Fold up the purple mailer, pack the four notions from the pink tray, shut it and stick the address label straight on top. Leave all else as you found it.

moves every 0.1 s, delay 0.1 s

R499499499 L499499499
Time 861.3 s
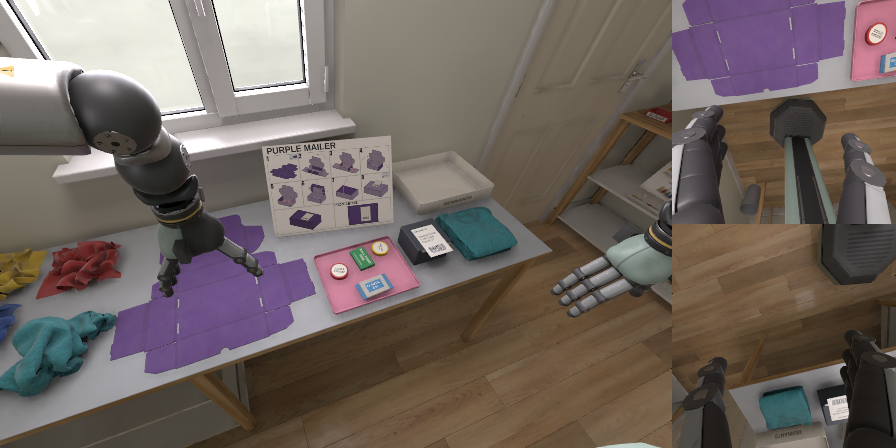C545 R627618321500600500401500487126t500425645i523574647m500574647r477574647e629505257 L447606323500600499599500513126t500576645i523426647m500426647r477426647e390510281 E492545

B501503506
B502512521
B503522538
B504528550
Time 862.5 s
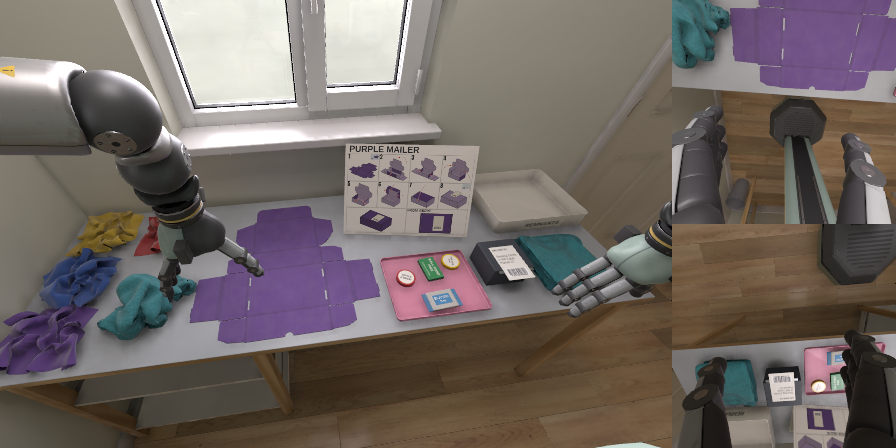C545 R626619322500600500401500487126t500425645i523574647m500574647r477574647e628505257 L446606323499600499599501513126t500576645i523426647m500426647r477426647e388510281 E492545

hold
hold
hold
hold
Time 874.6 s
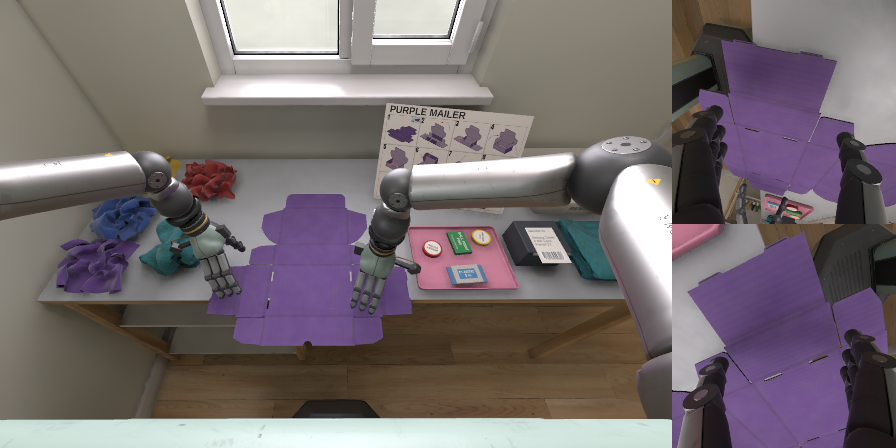C552 R518667334493600495456492411126t500425645i523574647m500574647r477574647e584564317 L438660344543589482494522597126t500573646i523426647m500426647r477426647e381556296 E500552

R461501496501530496500 L510480526492491473500
R459500495502530496500 L510480525492492474500
R460500496502529496500e453506504 L506488514495496484500
R463500497502528497500e453498503
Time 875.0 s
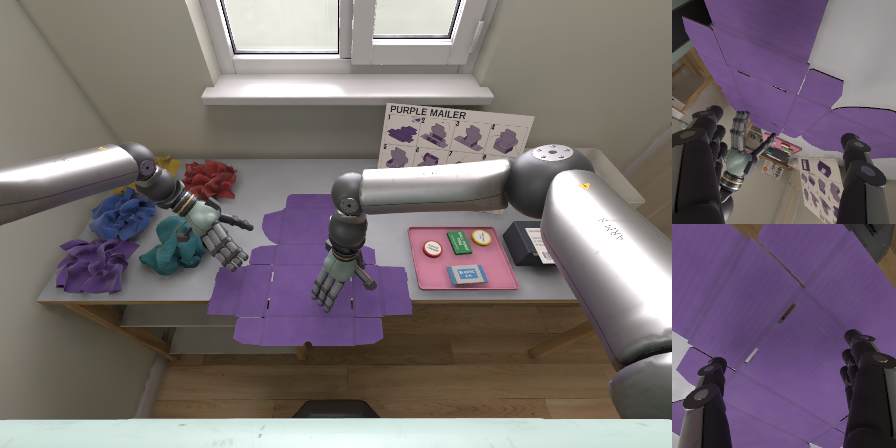C552 R498668332498600499417498444126t500424645i523574647m500574647r477574647e566568319 L443651355575562479495537593126t500575645i523426647m500426647r477426647e387563300 E500552

R478499497501518498500e470496501 L502498499500499499500
R494499498e489498500
hold
hold
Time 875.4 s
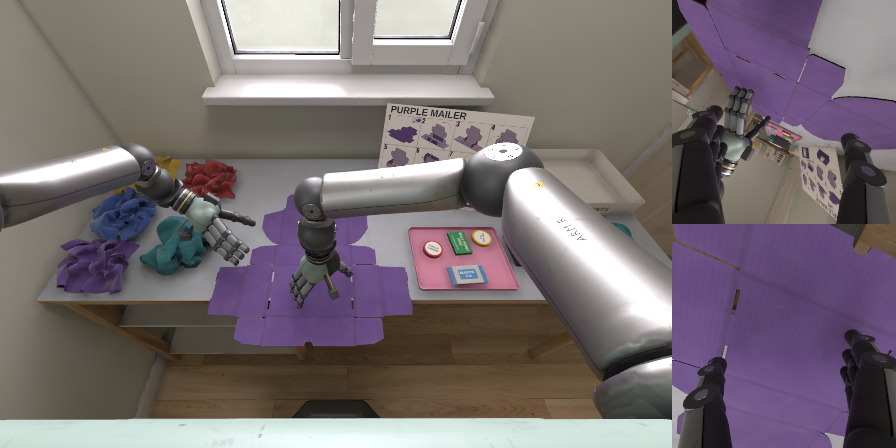C552 R492668332500600500409500458126t500424645i523574647m500574647r477574647e558567320 L443651356576561480494537593126t500575645i523426647m500426647r477426647e387563300 E500552

hold
hold
R500498499 L500500497
L501500497
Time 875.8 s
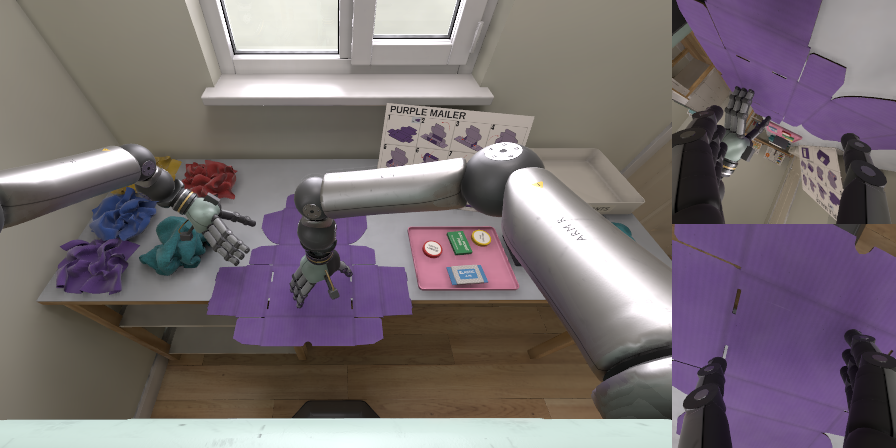C552 R492668332500600500410500457126t500424645i523574647m500574647r477574647e558567320 L443651355576562480494537593126t500575645i523426647m500426647r477426647e387563300 E500552

hold
hold
R500507498 L502503498
R500515497 L502507498
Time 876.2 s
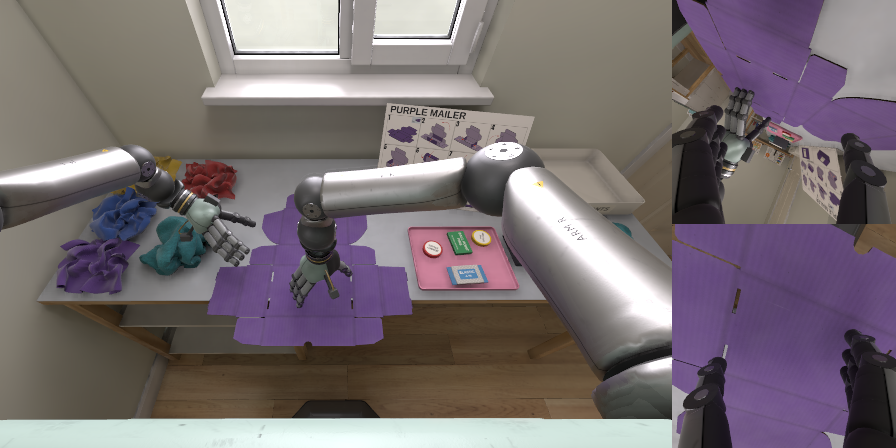C552 R492668332500600500410500457126t500424645i523574647m500574647r477574647e558568320 L443651355576562480494537593126t500575645i523426647m500426647r477426647e387564300 E500552

R500518496501500500500 L502509497
R500515496502500500500 L502509497
R501508495506500501500 L503509498
R501503495511500500500 L503508498
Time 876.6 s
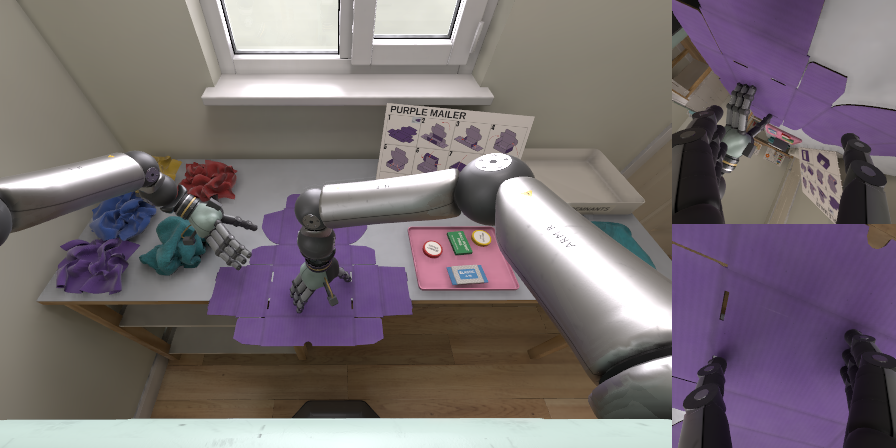C552 R491675331500600502410500457126t500424645i523574647m500574647r477574647e558571319 L444656354576561480495537593126t500575645i523426647m500426647r477426647e388567300 E500552

R501502495513500499500 L503510498
R501502495514500499500 L502511498
R501502495514500499500 L501513498
R501501495512500499500 L502515499
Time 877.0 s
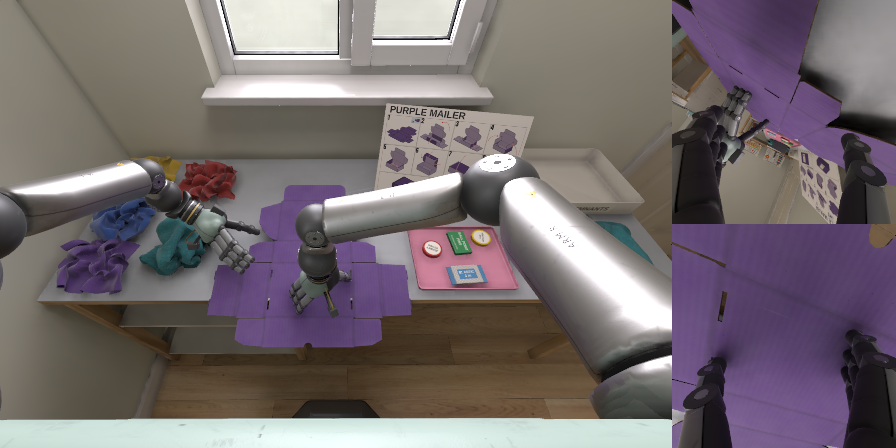C552 R491674330498598521409507458126t500424645i523574646m500574646r477574646e558572319 L444661354576562480494537593126t500575645i523426647m500426647r477426647e390570301 E500552

R501502497508500498500 L503516500
R501503498505500498500 L505516499
Rt500501500 L510511499
L518506499
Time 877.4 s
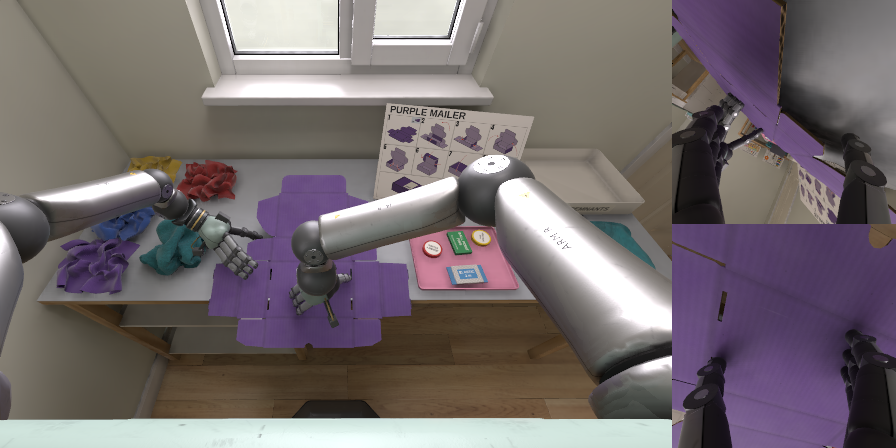C552 R491673329499595531409512459126t500424645i523574646m500574647r477574647e557572319 L447668354576561480495537593126t500575645i523426647m500426647r477426647e394574303 E500552

L524502500
L526500499
R501503499500500499500 L528499498
R501504500498500499500 L525499499500501500500
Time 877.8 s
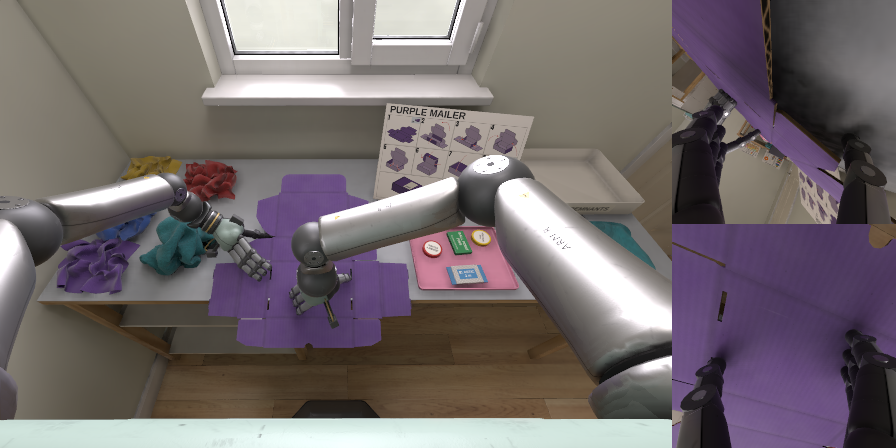C552 R491673330499595530409512459126t500424644i523574646m500574647r477574647e557572319 L456669354576562480494537593126t500576645i523426647m500426647r477426647e395576303 E500552

R501504500494501498500t500502501i500499501 L518497499501502499500
R501505502491501498500e497500500 L511494499502503498500
R501506503489500499500e498500500 L504491499503505497500
R501507503488499499500e498500500 L500489499503507496500
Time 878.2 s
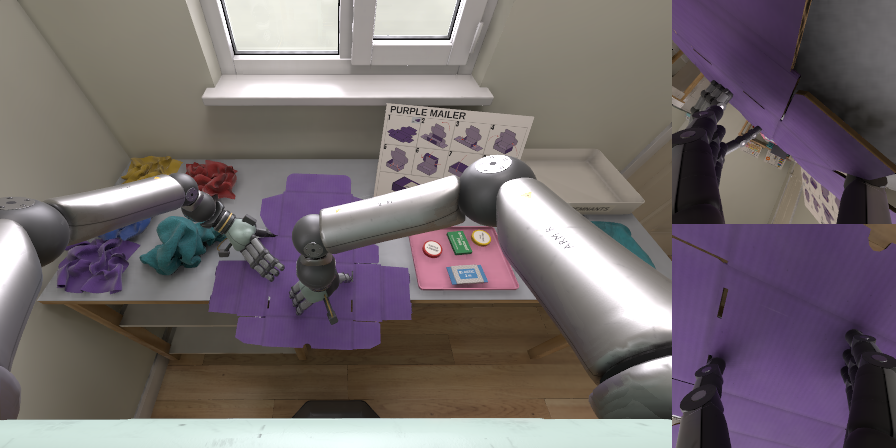C552 R491674330499598520409508459126t500423644i523574647m500574647r477574647e558571320 L462668354577561479497535594126t500577644i523426647m500426647r477426647e396576304 E500552

R501507502489499499500t500504502e496503499 L498489498504507496500t500499501
R502508502490499500500i500499500 L497488497504508496500
R502508501493498501500i500500499 L496486495504508496500
R503509501495498501500t500507503 L495485494505509496500t500498501
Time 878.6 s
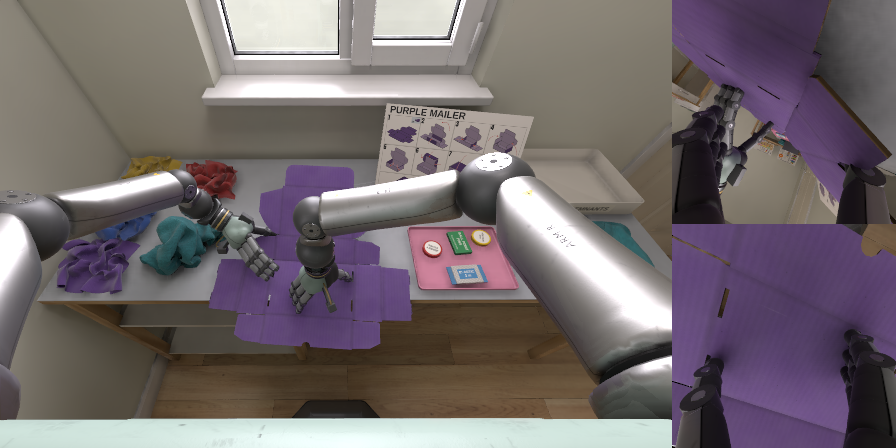C552 R491674331500600506409502460126t500421643i523573647m500574647r477574646e557571320 L460664353578556473510531594126t500576645i523426647m500426647r477426647e397573306 E500552

L494486491505510496500
R503508499498497502500t500508504i500501500r500499501 L494486490506510496500
R502509499499497503500t500508504 L495488489506510496500t500499500
R502509499500497503500t500509504 L495489487507510496500
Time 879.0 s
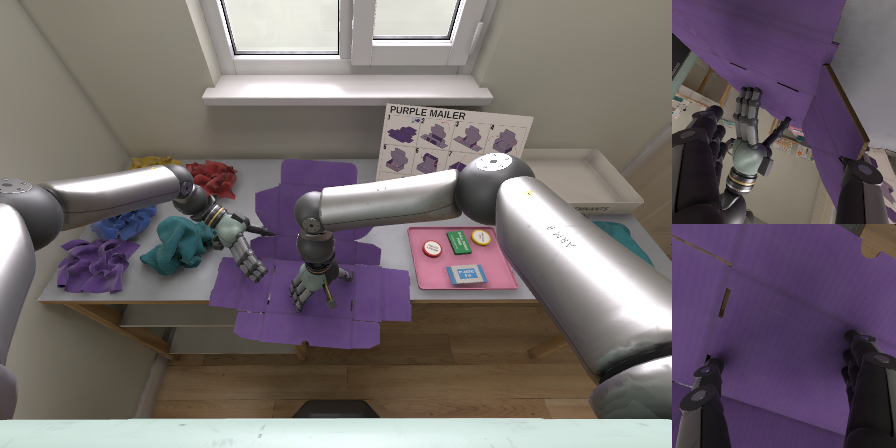C552 R491674331499600504409501459126t500422644i523574646m500574647r477575646e558571320 L457659348578553466524524594126t500575645i523426647m500426647r477426647e396569307 E500552

R502509499501497503500r500498501 L495491486507510495500
R502510499501498503500t500510504 L494493485507510495500
R502510499502498504500 L495496485507509496500
R503509498505498506500t500510504 L497498485506509497500t500499500
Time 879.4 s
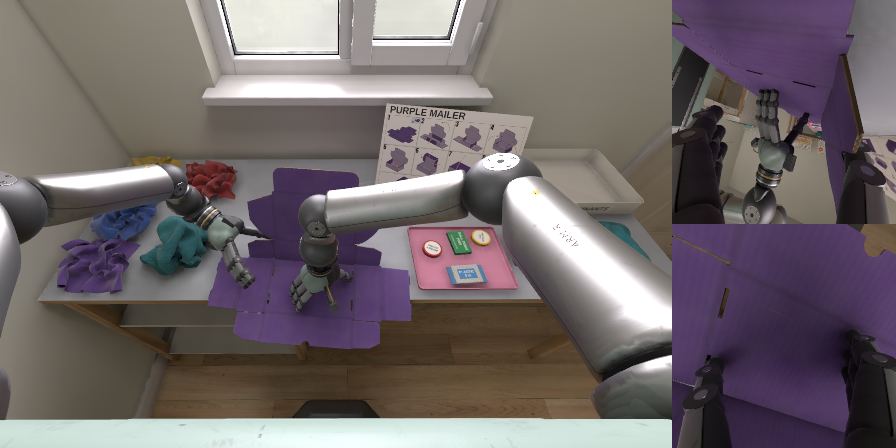C552 R492675331496599509409501458126t500423644i523575646m500575646r477575647e560572319 L454656341576550459540512591126t500576645i523426647m500426647r477426647e394565305 E500552

R503506497509498509500t500510503 L497500484505508498500
R503506496511499511500r500500499 L497500485505507498500
R502507496514499512500t500509503i500497501r500501499 L497502486504506499500
R501507495516500513500 L497503487503506500500t500497502
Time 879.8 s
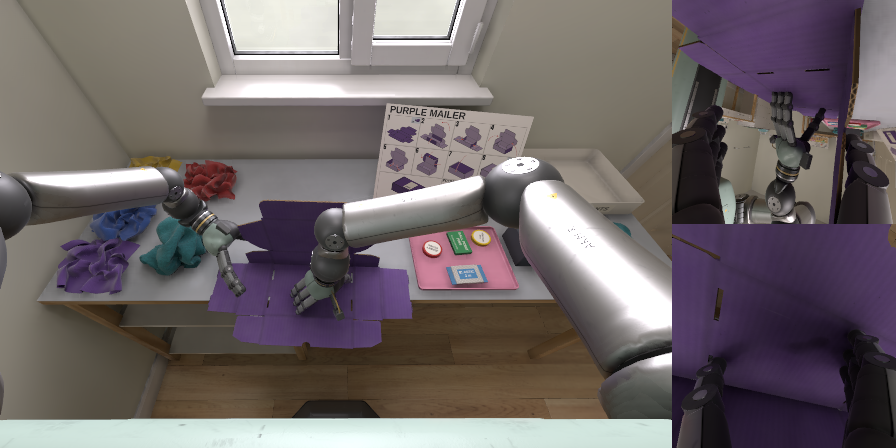C552 R492674330486596524410497457126t500424645i523577645m500574646r477573647e571574318 L452656336574551456549505587126t500578644i523426647m500426647r477426647e392563305 E500552

R501508495517500514500t500509504i500495502r500501500e531512491 L498503488503505500500t500496502
R501508496516500513500 L499504489503505500500t500495503
R502508496514500511500i500493503 L498505488502505500500
R502509497512500509500t500511504e515510493 L498505489502505500500t500494502
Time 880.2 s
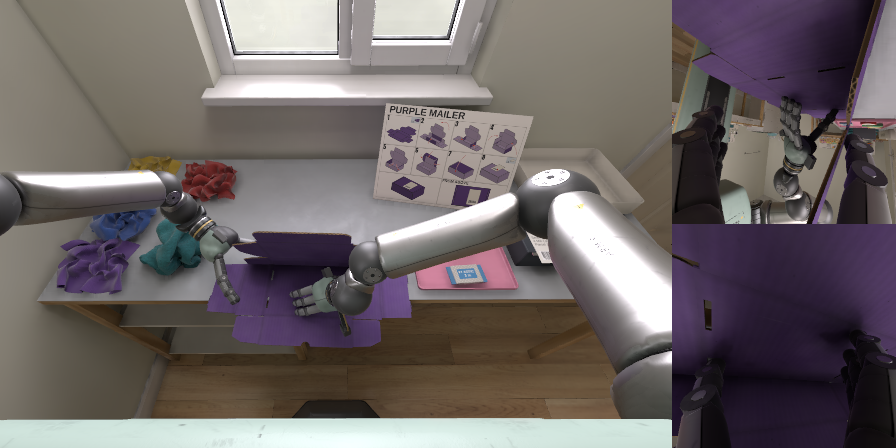C552 R492674330469583547411492455126t500423644i523578645m500574646r477574647e582576315 L451657331571553453555501583126t500578644i523426647m500426647r477426647e391561305 E500552

R501509497510500508500i500492504e510512493 L499505490502504501500t500494502
R501509498508500506500t500511504i500491504e504511495 L499506490501504502500
R500509498507500505500i500489504e497510497 L498507489501504502500
R500509498506500504500i500488505e493509499 L498507490501504502500
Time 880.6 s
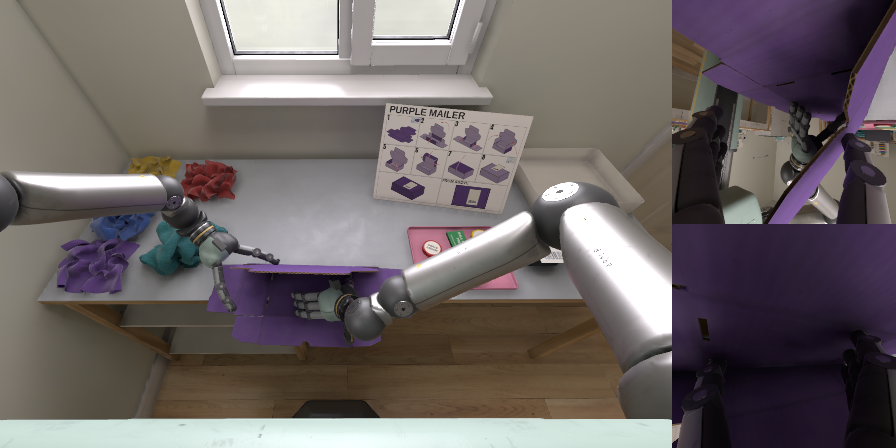C552 R492674329461572558412490454126t500424645i523579645m500574646r477574647e585580313 L450660327567555450560500580126t500575645i523426647m500426647r477426647e391561305 E500552

R500509499505499504500i500487505e490509500 L498506491501504502500
R500509499505500503500i500486505e490509500 L499506491501503501500e502504501
R500509500503500502500i500485505e492509499 L499504494500502501500e502505500
R500509500i500484506
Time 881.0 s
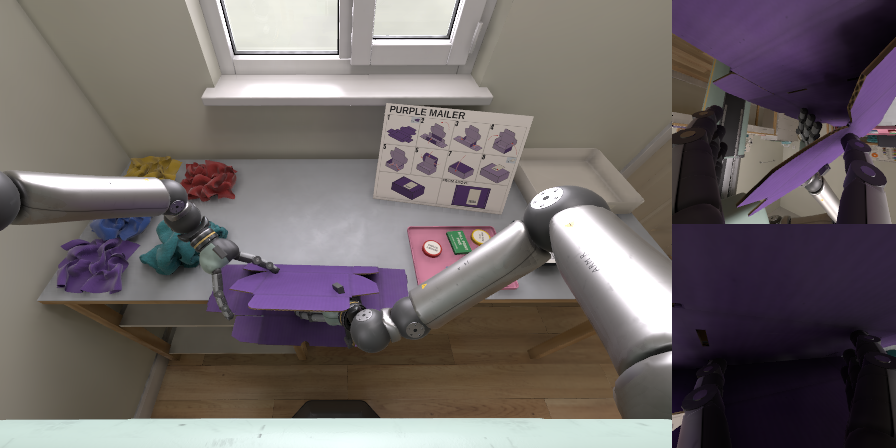C552 R493674329457564563412488453126t500424645i523578645m500574646r477574647e583581314 L450662324564557448563499577126t500577644i523426647m500426647r477426647e391561305 E500552

Ri500483506
Rt500511504
Ri500482506 L501500499t500496502i500502500m500502500r500502500
R499509500498500499500i500481506e503509495 L502497505499499500500t500498501i500505500m500505500r500505500
R498509499497501498500i500480507e508512492 L502493511498498499500i500508500m500508500r500508500
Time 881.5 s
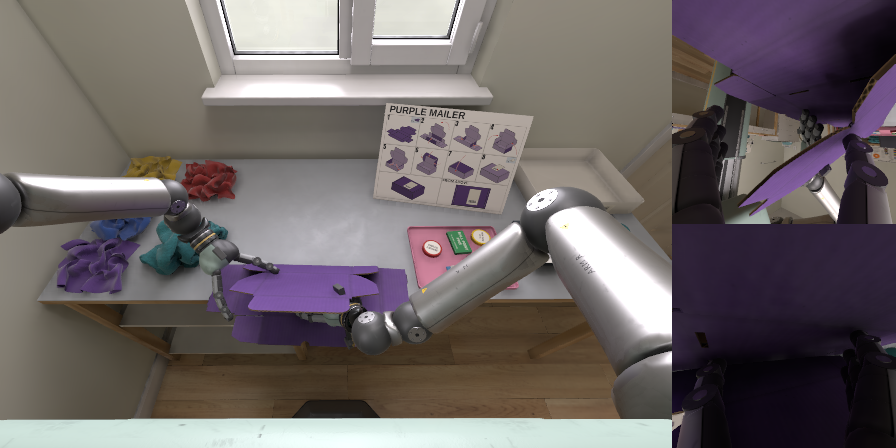C552 R492674329458565563412488453126t500424645i523578645m500574646r477574647e584582313 L450662325564557449563500578126t500576645i523428647m500428647r477428647e391561305 E500552

R497509499495502497500i500479507 L503492515498498498500i500510500m500510500r500510500
R496509499494502496500i500479507 L503492516498497498500i500511500m500511500r500511500
R495509499492502494500i500479507 L502493514498496498500i500511500m500511500r500511500
R495509499490502493500t500513505i500479507 L502495513498496499500i500511500m500511500r500511500
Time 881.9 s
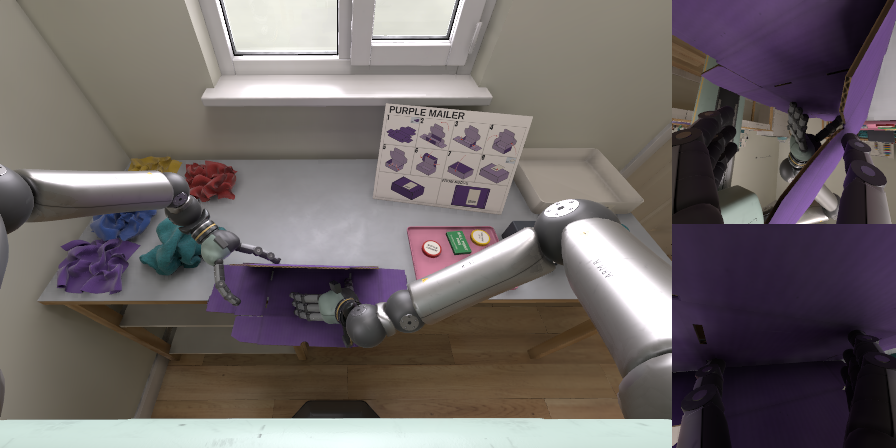C552 R491674329462573557411489455126t500422644i523576646m500574646r477574647e590586309 L451659331568554450559500581117t500576645i523441647m500441647r477441647e393562307 E500552

R495509499488502492500i500479506e495523491 L503497511498496499500i500511500m500511500r500511500
R496509500487502491500i500479506e484518497 L503498510499496499500i500511500m500511500r500511500
R497509501486502490500t500516506e473511504 L502499509499496499500i500511500m500511500r500511500
R497508501484501488500e463504510 L503500510499495499500i500511500m500511500r500511500
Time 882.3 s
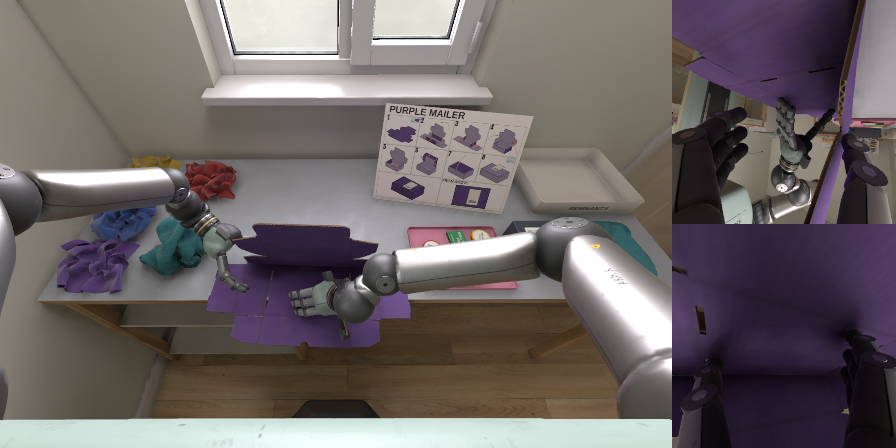C552 R491674330473588539410492457126t500421644i523574647m500574646r477574647e586591308 L453657337572551454553501584102t500576645i523456647m500456647r477456647e395564307 E500552

R497508502482501486500t500517506 L505502509498493499500i500512500m500512500r500512500
R498508502482502486500t500518506 L505502508499492499500i500507500m500507500r500507500
R499508502482501486500e454485514 L505502506500492499500t500493503i500499500m500499500r500499500
R499508502482501486500t500518506e451475516 L505503503500491499500i500497500m500497500r500497500
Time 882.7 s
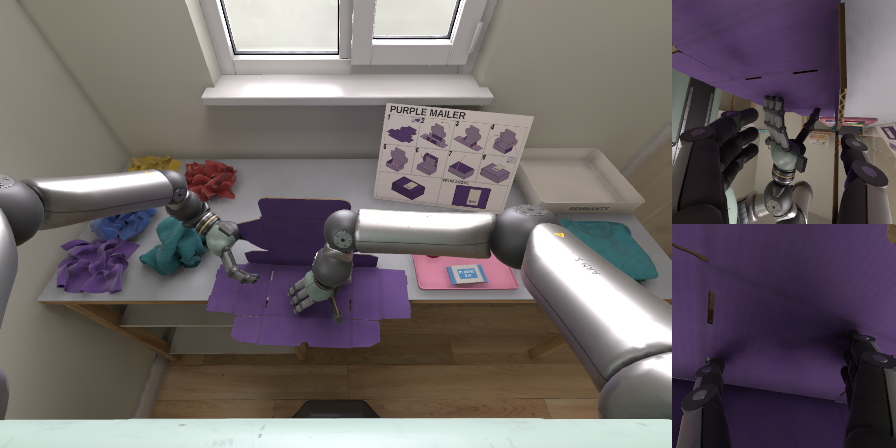C552 R491674330489598515409496459126t500423644i523574647m500574646r477574647e569587314 L455658340577550461545502589094t500575645i523463647m500463647r477463647e393568304 E500552

R500507502484501488500e456478511 L505504502500490498500t500490502i500500499m500500499r500500499
R501506500i500480505e476490504 L506505501501490498500
L507505500502489498500
Rt500512504 L507505499502489498500t500492499i500506500m500506500r500506500
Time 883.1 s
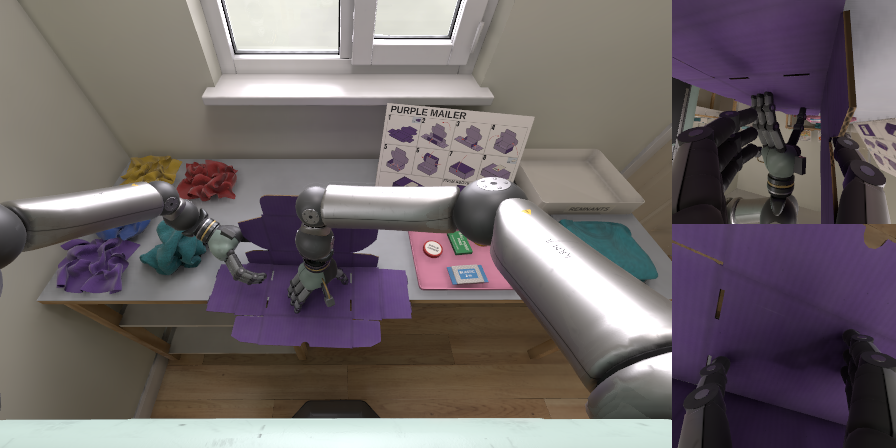C552 R490674330499600500408499460126t500428646i523571648m500574646r477574647e558580317 L458661341584548475528499596084t500565647i523463646m500463646r477463646e386573297 E500552

Rt500511504i500483505 L506505499502489499500t500491499i500508500m500508500r500508500
R503506498500500499500t500509503i500485504 L506505500502489499500t500490499i500509500m500509500r500509500
L506505500502490499500t500498498i500500501m500500501r500500501
Rt500507502i500486504 L505506500503490501500t500491498i500501500m500501500r500501500
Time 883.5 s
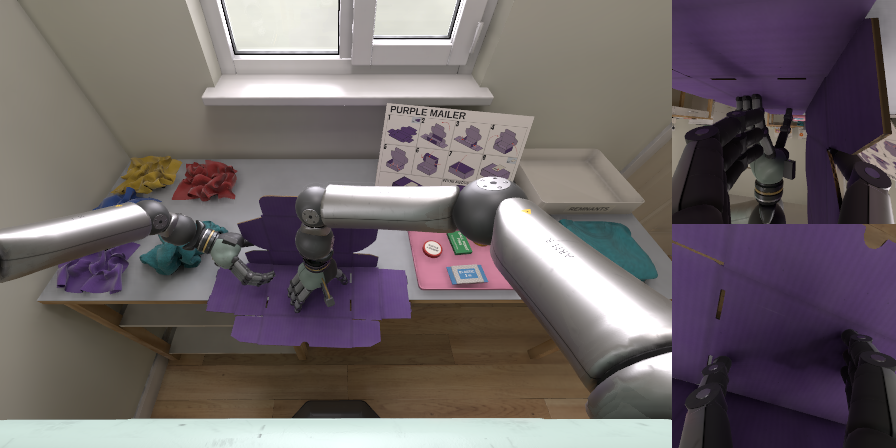C552 R490674330499600499408499460126t500429647i523571648m500574646r477574647e558580317 L460663342588547490513496599069t500556646i523470647m500470647r477470647e380578288 E500552

Rt500506502 L504505499504491502500t500477498i500507499m500507499r500507499
Rt500505502i500487504 L503504499504492503500t500461494i500516496m500516496r500516496
Ri500488504 L503505499504492504500t500461492i500519495m500519495r500519495
Rt500504502 L502507499504492504500t500469492i500517496m500517496r500517496
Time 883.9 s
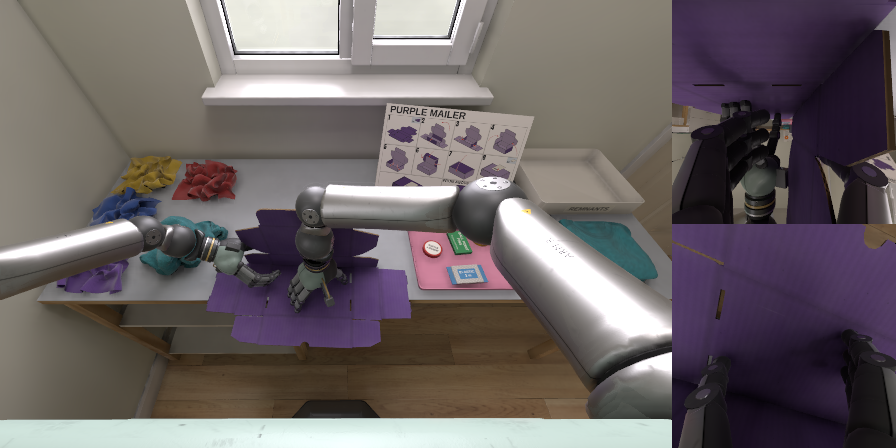C552 R490674330499600499408499460126t500428647i523571648m500574646r477574647e558580317 L461665343586551503502491600032t500532644i523482644m500482644r477482644e375579282 E500552

R503506499t500503501i500489503 L502508497504493505500t500501501i500486503m500486503r500486503
Ri500490503 L502509496503494505500t500508502
Rt500502500i500491503 L502509496502496504500t500511503
Rt500501500 L502509498502497503500t500507502
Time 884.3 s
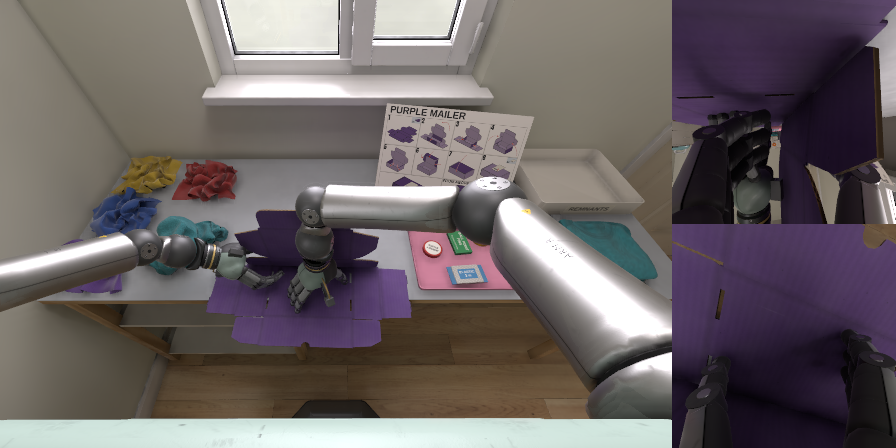C552 R490674331499600499409499459126t500428646i523570648m500574646r477574647e558580317 L461669343582555514493485599047t500535645i523470646m500470646r477470646e373581278 E500552

Rt500501500i500492502 L501509499t500503501
Rt500501500i500493502 L499508501
Rt500500501i500494502 L498510501t500498499i500501500m500501500r500501500
Rt500499500i500495502 L497513501500500502500t500493498i500504500m500503499r500503499
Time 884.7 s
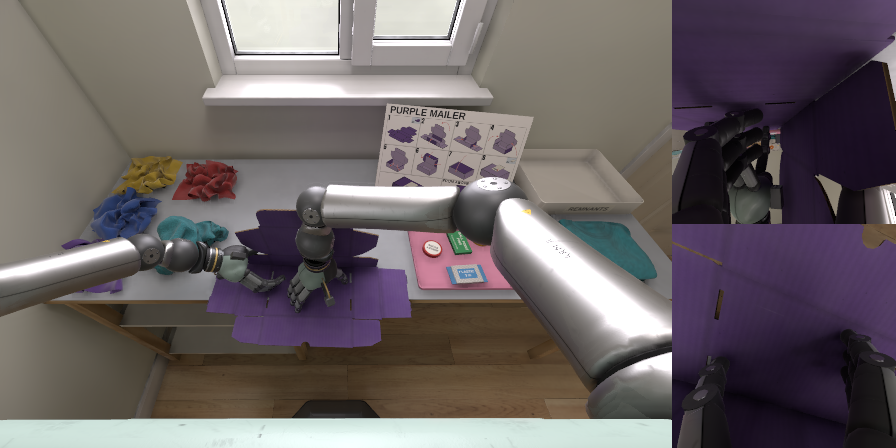C552 R490675331499600499409499460126t500427646i523570648m500574646r477574647e558580318 L461670344582555515492485599051t500538646i523468646m500469647r477469647e373582279 E500552

Ri500496501 L497515502t500488497i500506500m500506499r500506499
Rt500499499i500497501 Lt500485497i500507500m500507499r500507499
Rt500498499i500497501 L496515501t500488498m500504500r500504500
Ri500498501 L496515500t500491499i500508501
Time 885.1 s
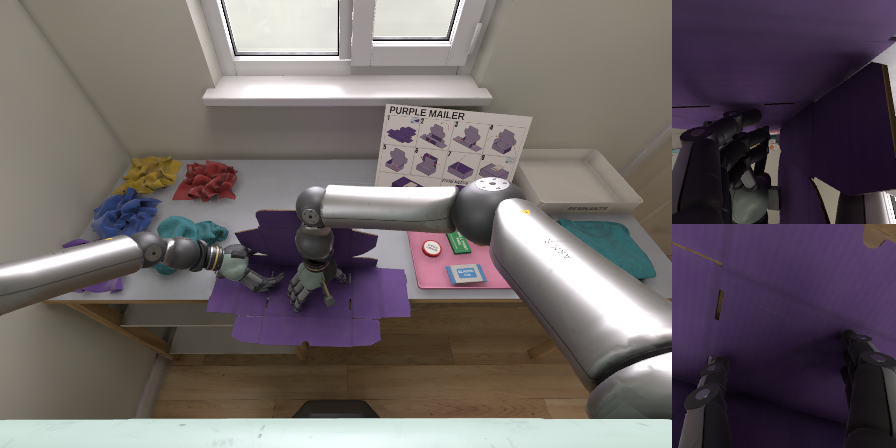C552 R490675332499600500409499460126t500427646i523571648m500574646r477574647e558580318 L461670345582555514493486599039t500532644i523467645m500475646r477475646e374582280 E500552

Rt500497499 Lt500495499i500508501
Ri500499501 L497513499t500498499i500507501m500498500r500498500
L498508499t500499500i500506502
Rt500497498i500501500 L499503499t500499500m500497501r500497501
Rt500497498 L500499500t500499500
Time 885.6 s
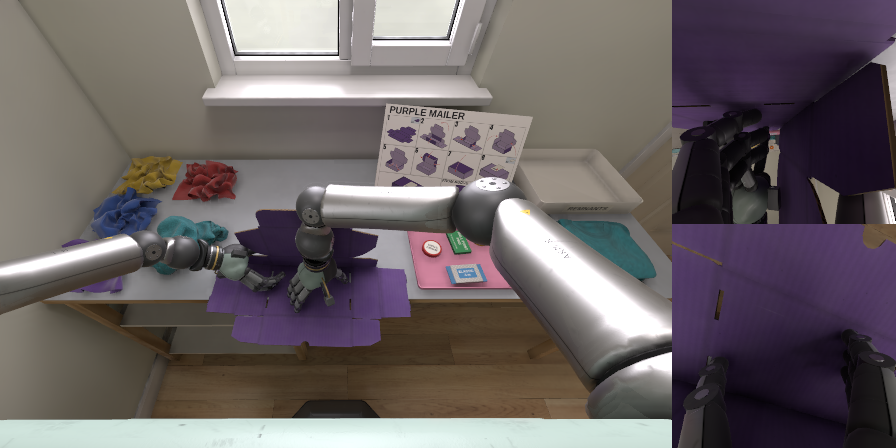C552 R490675331499600499409499459126t500426646i523571648m500574646r477574647e558580318 L461670344582556514493487599042t500533645i523468646m500474646r477474646e373581279 E500552

Rt500496498i500501499 L502496500t500499500i500504500
L502496499
Ri500501499 L502496498i500497500m500496500r500496500
Rt500497499 Lt500499500
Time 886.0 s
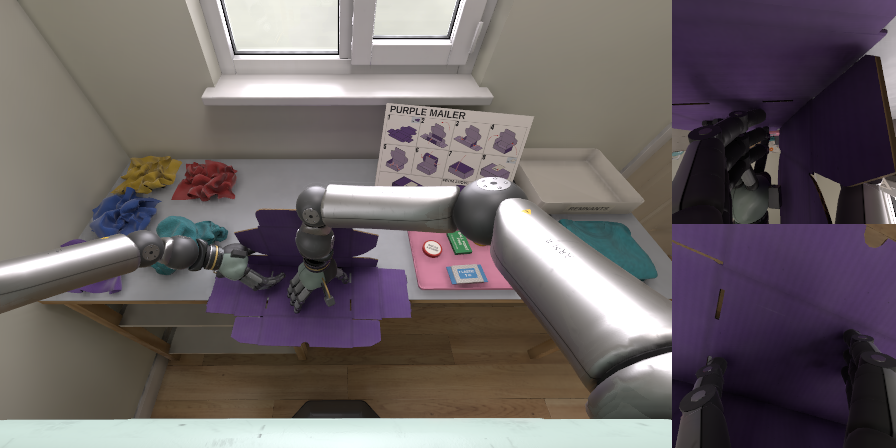C552 R490675331499600499409499459126t500424644i523573647m500575646r477575646e558580317 L461669344581556515492485599044t500534645i523472646m500472647r477472647e373581278 E500552

Ri500501500 L502499499m500497500r500497500
Rm500498501 L501501499
Rt500499500i500502500r500498500 L501503499
Rt500501501 L500507499
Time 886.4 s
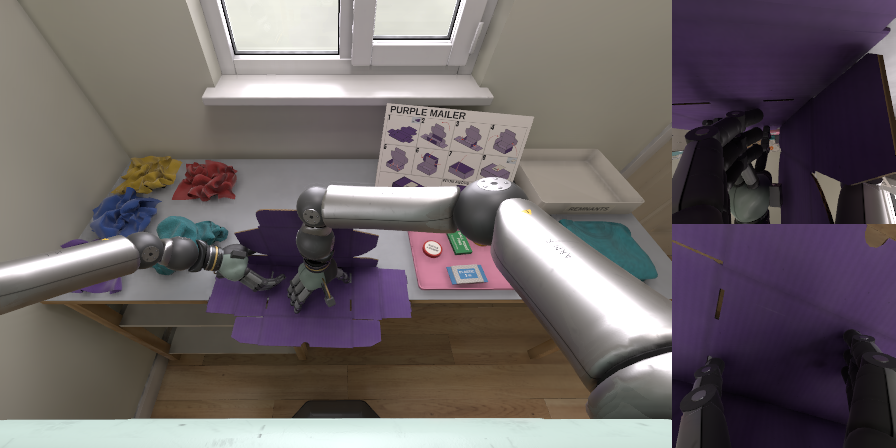C552 R490675331499600499409499459126t500422644i523572647m500575646r477575646e559580317 L462669344582555515492484598048t500534645i523469647m500469647r477469647e373581278 E500552

L499510499
Rt500502501i500503499r500499501 L497513499t500498500
Rt500502501 L497515499t500497500
Rt500502501i500503499 L496515499
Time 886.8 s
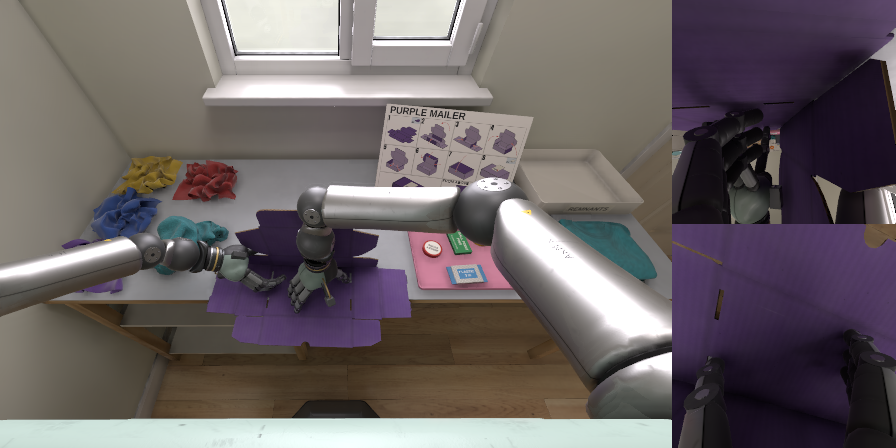C552 R490675331499600500409499459126t500422644i523573647m500574647r477574646e558580318 L462670344582555515493484599048t500535645i523469645m500469647r477469647e374582279 E500552

Rt500502501 Lt500496499
Rt500503501 Li500499502
Ri500503498
R502500499t500505500i500499499m500496500r500497500 Lt500500499i500495503m500496500r500496500
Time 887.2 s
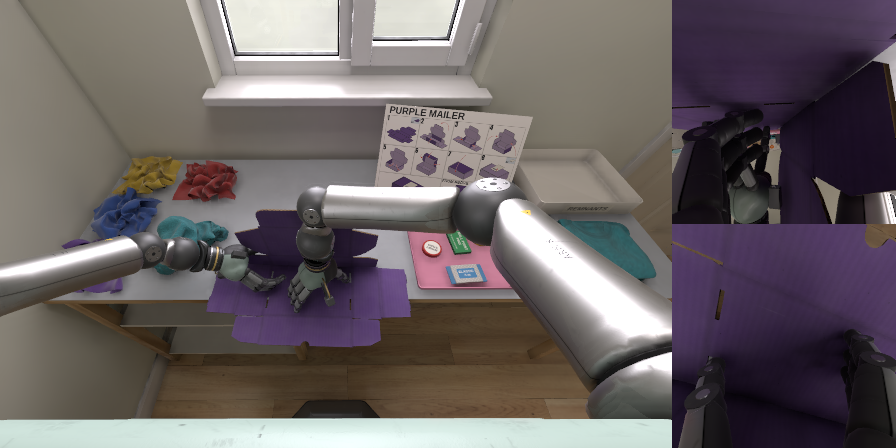C552 R490675332499600500409499460126t500423645i523573647m500575646r477574647e558580318 L461670345583555514493486599048t500534645i523469645m500469647r477469647e374582280 E500552

R502488499t500508500i500495499m500493500r500493500e497482506 L496515499i500494503
R501479497502498499500t500510500i500491500m500490500r500490500e498471509 L496514500t500501500i500493503
R498479495505493500500t500510500i500489501m500490500r500490500 L497514500i500493503
R497488491507489501500t500510500i500489500m500490500r500490500 L497515499i500493503
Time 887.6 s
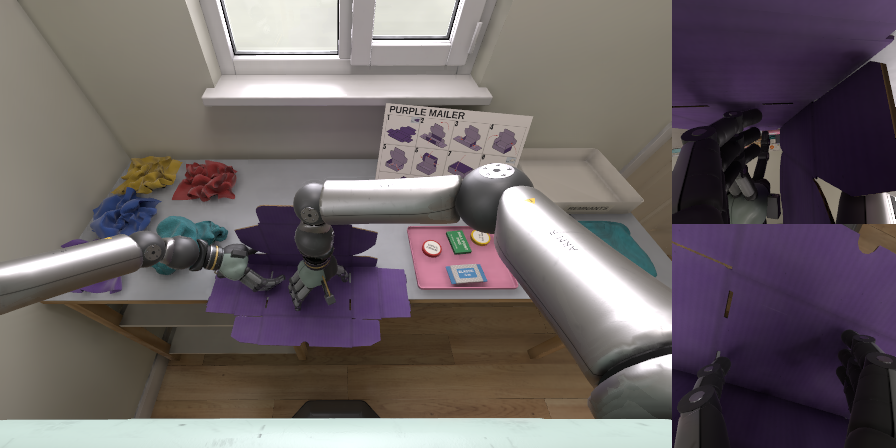C552 R490669330499600502410501457117t500432645i523567646m500566647r477566647e558572320 L461670345582555514493486599053t500536645i523467645m500465647r477465647e374582280 E500552

R496494489509486502500t500508500i500489500m500489500r500490500 L497515499
R496498488510484502500t500506500i500489500m500489500r500489500 Lt500499500
R496499487510483502500t500506500i500489500m500489500r500489500 Li500494504
R495498487510483501500t500506500i500488500m500489500r500489500 Li500494504
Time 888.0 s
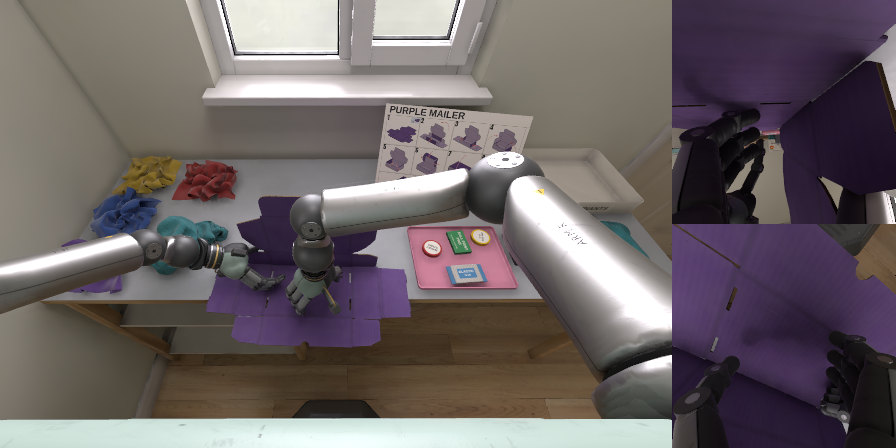C552 R488666325494598518423507436093t500441646i523552647m500552647r477552647e560571321 L461670345582555513493487599054t500537645i523465646m500465647r477465647e374582280 E500552

R495498486510484502500t500507500i500488500m500489500r500489500 Lt500499500i500493504
R496498486511484502500t500508500i500488500m500488500r500489500
R497498486510484502500t500509500i500488500m500488500r500489500
R496498486510483502500t500510500i500488500m500488500r500488500
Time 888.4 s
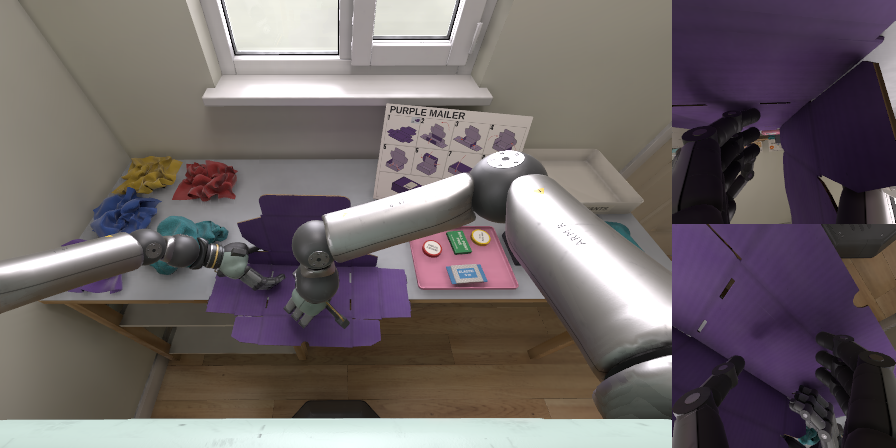C552 R485665319485594531441517421072t500449646i523538647m500538647r477539647e560570321 L461670345582555513493487599054t500537645i523465647m500465647r477465647e374582280 E500552

R496499486510483502500t500510499i500488500m500488500r500488500
R496499485510484502500t500510500i500495500m500495500r500495500e500499500
R497499484510484502500t500509500i500495500m500495500r500495500e500498500
R497499484510484502500t500510500m500497500r500496500e502499500 Li500492503
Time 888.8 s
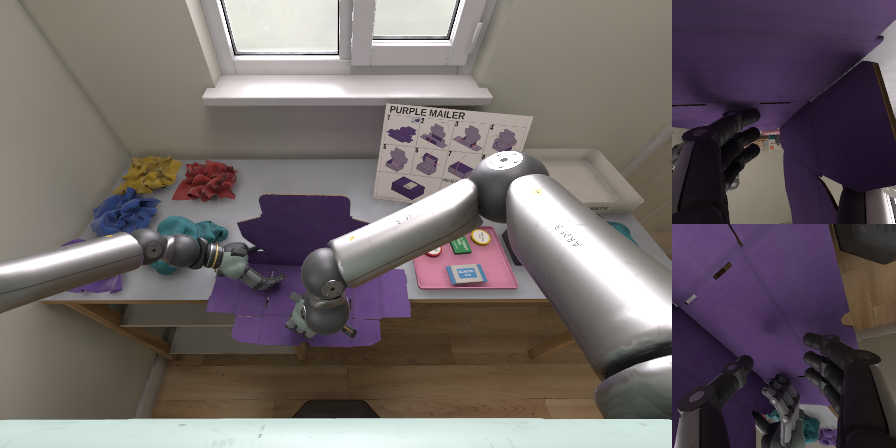C552 R483665313474588540462529412052t500459645i523529647m500529647r477530647e560570321 L461670345582555513493487599054t500537645i523465647m500465647r477465647e374582280 E500552

R498499484510484502500t500511500e504498501
R498499485510484502500t500504499i500497499m500497499r500497499e502494501 Li500492502
R498499484510483502500t500517496i500490498m500490498r500490498e498486503
R498499484510483502500t500502500i500499500m500499500r500499500e488477504
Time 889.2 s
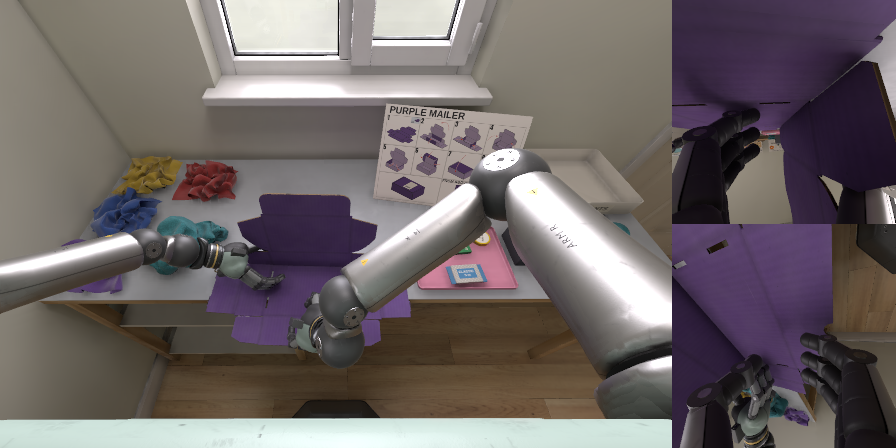C552 R482664307463581545480541411041t500467645i523526646m500526646r477526647e560567321 L461670346582555513493487599054t500537645i523465647m500465647r477465647e374582280 E500552

R498499484511483502500t500502500r500501500e469467503
R499499486509485502500t500499501i500505501m500505501e465470500 Lt500499499
R500499490506489502500r500503500e496496500
R498500491504492502500e529526499
